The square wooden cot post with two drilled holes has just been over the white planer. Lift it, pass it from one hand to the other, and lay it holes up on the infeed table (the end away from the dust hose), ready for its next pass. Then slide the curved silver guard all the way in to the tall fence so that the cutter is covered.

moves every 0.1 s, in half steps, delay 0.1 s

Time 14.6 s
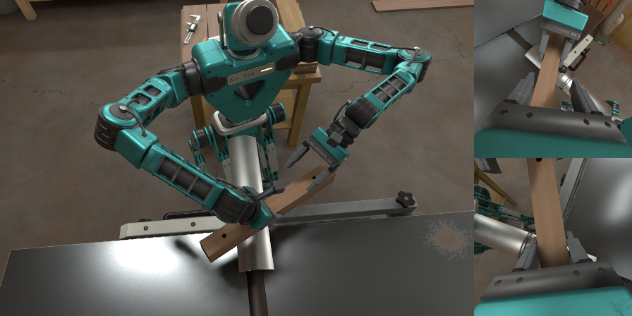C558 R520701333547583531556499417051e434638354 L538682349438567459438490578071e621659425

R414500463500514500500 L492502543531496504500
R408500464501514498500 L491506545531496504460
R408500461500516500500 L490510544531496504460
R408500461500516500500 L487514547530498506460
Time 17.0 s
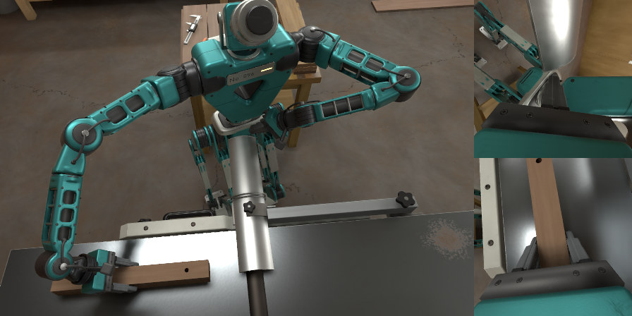C558 R430727295557582505508500400051e405658362 L510727420428564525439423521000e620675421

hold
R496516502
L501500498
hold
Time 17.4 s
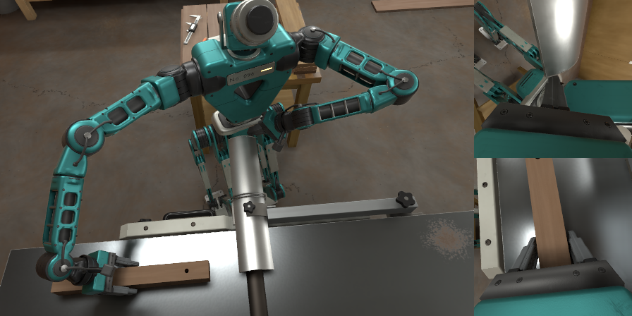C558 R430729295557582505508500400064e406659362 L509729419428564525439423521000e619675419

R500498500
hold
hold
R496486499500500500523 L502500487
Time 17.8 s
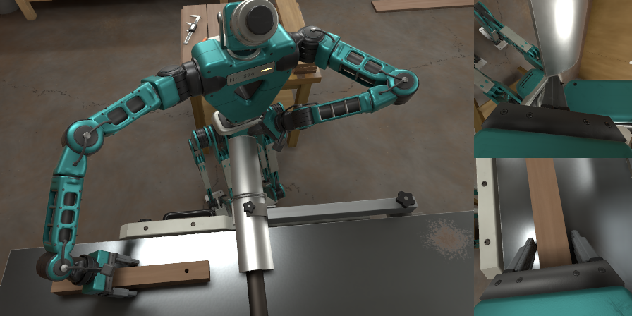C558 R430729295557582505508500400071e406659362 L509729420428564525439424521000e619675420

R491470499 L503500468
R484452499 L504500452500496500500
R480436501 L506500434500490500500
R484430520 L506500427500484500500
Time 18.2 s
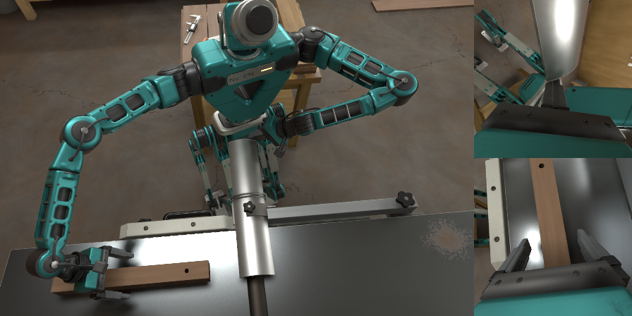C558 R427720295557582505508500400094e405657363 L510729412427564524439423520000e619676419

R491432542 L507500422500478500500
R502446557 L509500424500474500500e499488497
R510464560 L509500424500472500500e499490497
R512474554 L507500422498474499500e496490492
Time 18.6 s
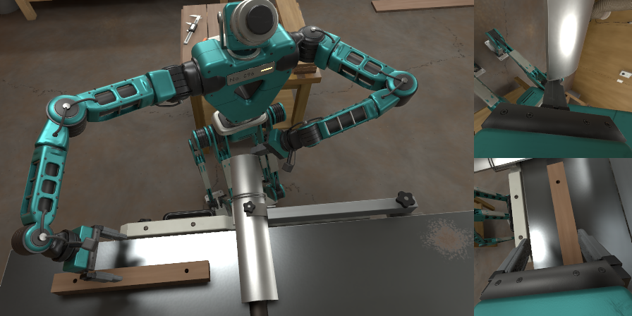C558 R426707305557582504508500400094e396652374 L511729395424564512436423509000e618676418

R511480544 L508500425498474499500
R509486530 L508500435500478500500
R505490518 L506500448499482502500
R503496509 L504500462499486502500
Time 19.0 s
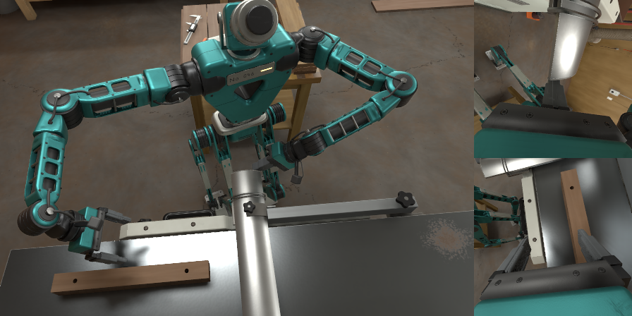C558 R428703314557582505508500400094e388657384 L512729380423564498436423498000e617675416

L505500472500492500500
R500500500 L504500481
L503500488498498499500
L503502492
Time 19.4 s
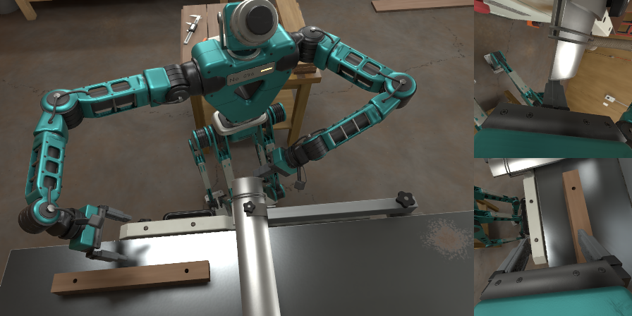C558 R428703314557582505509500400094e387658385 L512729375423564494436423494000e616675415

L501500491
hold
hold
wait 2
R499502497
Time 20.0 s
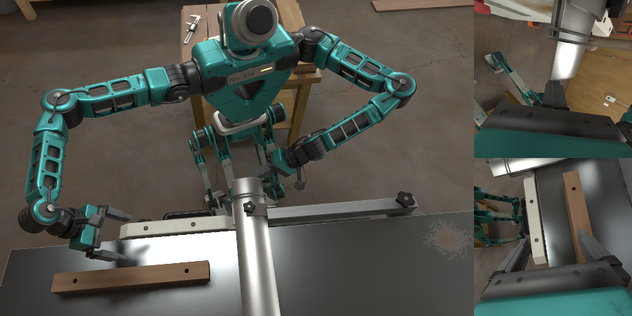C558 R428703314557582505509500400094e387658385 L513729375424564494436423495000e615675415

hold
hold
L509494501
L518486512500498500540
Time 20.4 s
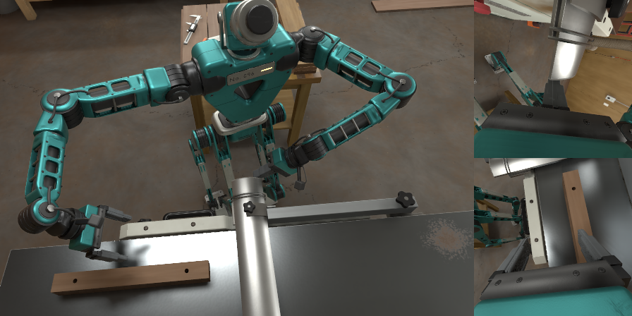C558 R428703314557582505509500400094e387658384 L513729375424564494436423495000e615675415

L530472530500500500540
L538460540500500500540
L549448531500500500540
L557442520500502500540
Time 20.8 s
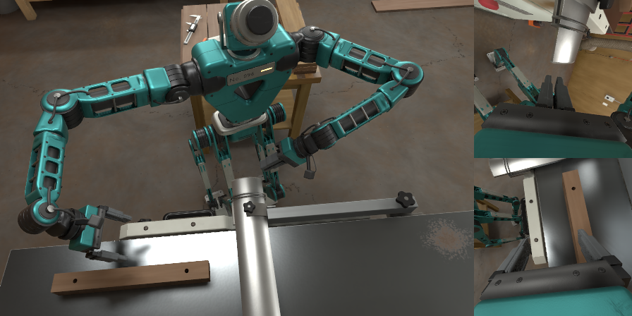C558 R428703314557582505509500400094e387658384 L519723380424564493436423494009e621671423

L555442511500502500540
L550448505500500500540
L541458504502500501540
L534466504502502501540
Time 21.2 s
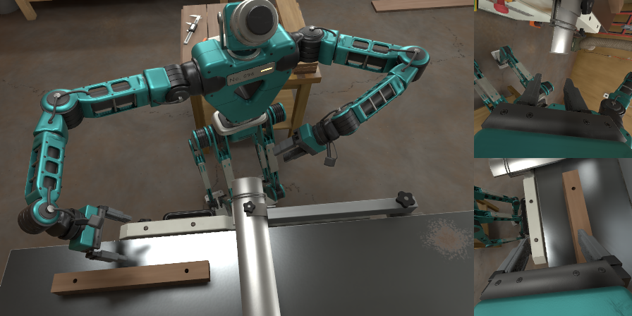C558 R428703314557582505509500400094e387658384 L532709383424564493436423494050e628668436

L522476503500502500540
L513486502
L507494500
hold
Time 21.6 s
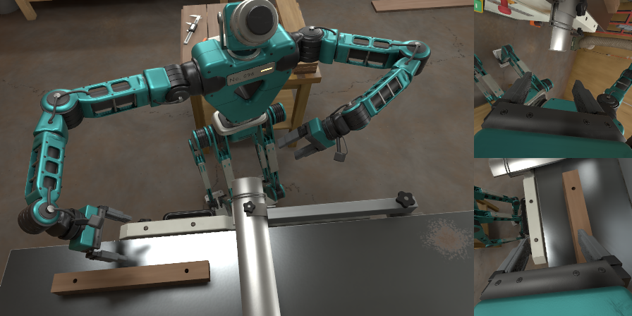C558 R428703314557582505509500400094e387658384 L537704383424564493436423495086e629667441

hold
hold
hold
hold
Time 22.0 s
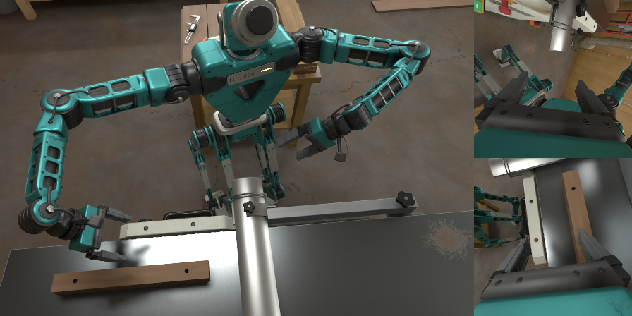C558 R428703314557582505509500400094e387658384 L537704383424564493436423495094e629667441

hold
hold
hold
hold
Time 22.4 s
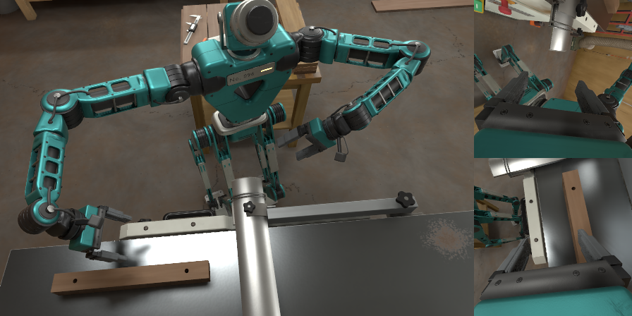C558 R428703314557582505509500400094e387658384 L537704383424564493436423495094e629667441

done
